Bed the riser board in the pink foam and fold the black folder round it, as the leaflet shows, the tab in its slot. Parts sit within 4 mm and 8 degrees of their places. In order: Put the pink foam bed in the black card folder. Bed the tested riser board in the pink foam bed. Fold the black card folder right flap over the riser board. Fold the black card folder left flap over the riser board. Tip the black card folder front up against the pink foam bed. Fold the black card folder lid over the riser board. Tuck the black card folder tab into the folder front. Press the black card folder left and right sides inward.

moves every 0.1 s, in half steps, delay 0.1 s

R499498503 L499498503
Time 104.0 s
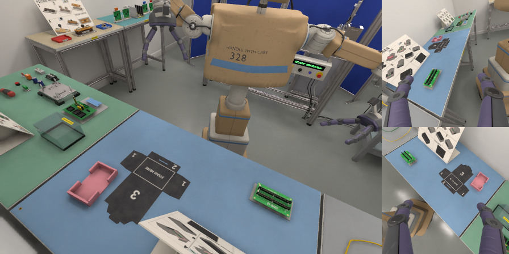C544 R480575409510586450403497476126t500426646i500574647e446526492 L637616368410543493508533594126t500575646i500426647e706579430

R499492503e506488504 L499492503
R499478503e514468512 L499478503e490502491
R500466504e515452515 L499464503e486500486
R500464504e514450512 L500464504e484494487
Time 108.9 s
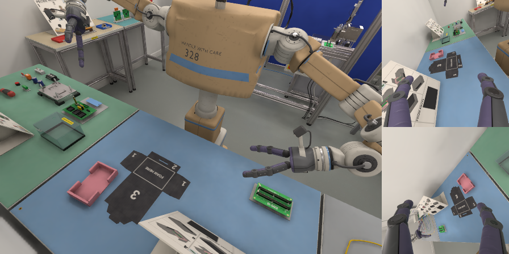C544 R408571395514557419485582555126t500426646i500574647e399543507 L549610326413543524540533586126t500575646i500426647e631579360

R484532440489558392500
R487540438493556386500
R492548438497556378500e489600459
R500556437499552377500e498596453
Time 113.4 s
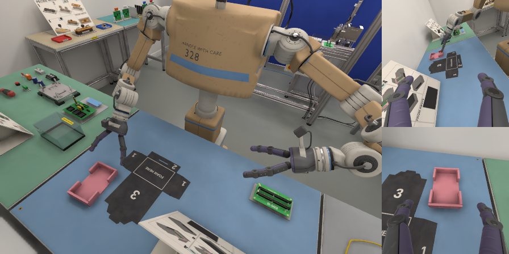C544 R427654357472571435408500540126t500426646i500574647e427624460 L549610326413543524540533586126t500575646i500426647e632579360

R481540465t500505500
R485536474t500504500i500496500
R491530484i500499500
R494526490t500505502i500490503
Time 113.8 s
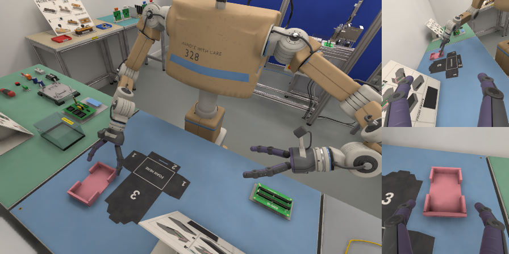C544 R423662350471571435409500540120t500432646i500568647e427622455 L549610326413543524540533586126t500575646i500426647e631579360

R494526492t500501500i500499500
R495524493t500505501i500489502
R497512497t500512502i500480502
Rt500501500i500499500
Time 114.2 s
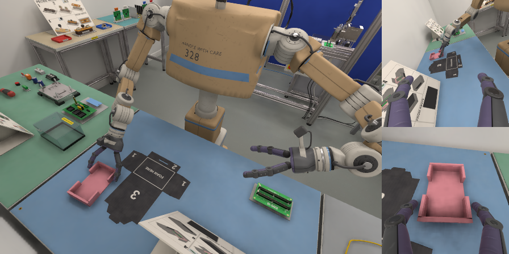C544 R422668348471570435409500540111t500435647i500563648e428622453 L549610326413543524540533586126t500575646i500426647e632579361

Rt500495498i500509497
Rt500497498i500504498
Rt500512501i500482500
Rt500526501i500461498
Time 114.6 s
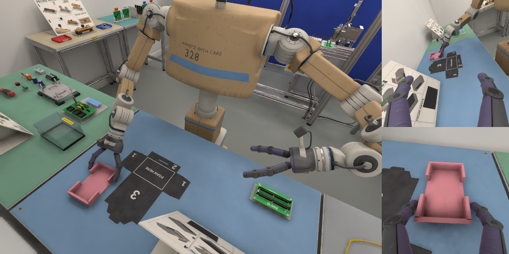C544 R422669347471570435409500540108t500436647i500561648e428622453 L549610326413543524540533586126t500575646i500426647e632579361

R499498503t500510499i500497499
Rt500506499i500496499
Rt500516500i500479499
Rt500524499i500459495
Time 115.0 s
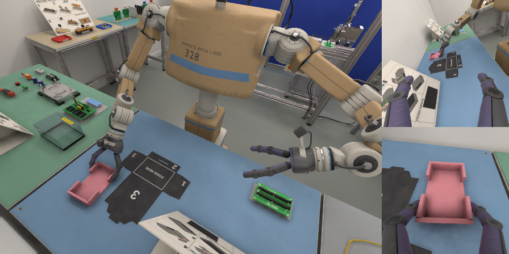C544 R422669347471570435409500540093t500445646i500554647e428622453 L549610326413543524540533586126t500575646i500426647e632579361

Rt500525499i500459495
Rt500529497i500457492
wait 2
Ri500458493
hold
R499494503
R499474503e492494497
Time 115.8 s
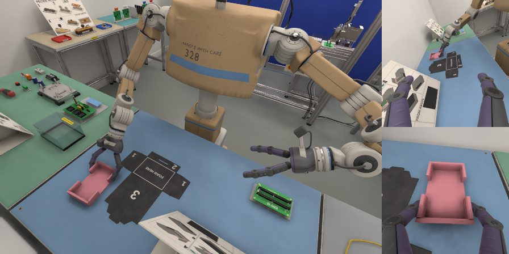C544 R422669347471570435409500540090t500447646i500553647e428622453 L549610326413543524540533586126t500575646i500426647e632579361

R500452504e492494497
R507442506500498500500e497496497
R516450506499494498500
R523464508500476500500
